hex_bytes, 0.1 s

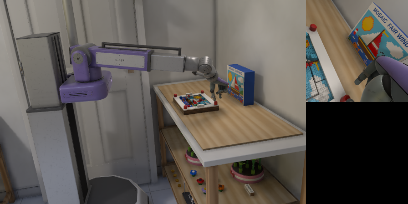R 310 505 1464, 0 100 0, 77 0 64, 15, tips 15 24 121, 15 72 123, 7 36 87, -8 32 78, -18 32 70. Base. Camera 582, -3 33 95, 100 8 0

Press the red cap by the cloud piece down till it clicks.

80381083A800800800D33800800800800800800800800800800800800800800800800800800
